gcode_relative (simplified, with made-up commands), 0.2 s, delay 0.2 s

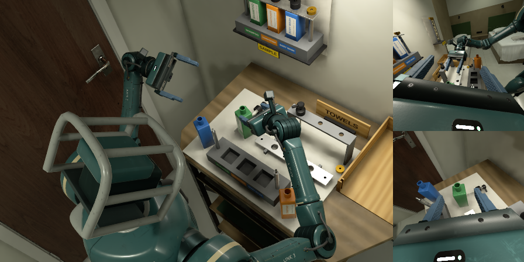R 536 74 198, 26 81 -52, 95 -31 -1, 72. L 441 244 340, 19 -98 -7, -90 -15 -40, 110. Base. Camera -20 -464 1203, 32 51 -80, 66 -72 -20

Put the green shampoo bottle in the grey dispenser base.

T1 G91 G1 X0.4 Y2.1 Z-2.7
